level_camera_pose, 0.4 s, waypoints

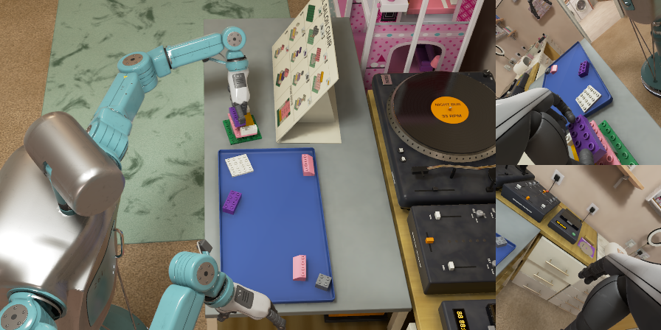R 27 1250 599, 0 100 0, 98 0 -18, 96, tips 15 -12 123, 21 106 124, 4 106 125. L -5 1422 1332, 0 100 0, -27 0 96, 30, tips 16 -17 107, 16 -78 108, 6 -45 62. Base. Camera 1500, 1 78 63, 100 -2 0
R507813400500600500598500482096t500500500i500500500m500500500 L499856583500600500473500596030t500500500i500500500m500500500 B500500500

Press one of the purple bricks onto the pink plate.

L499856583499600500473500596015t500494498i501507498m500500501
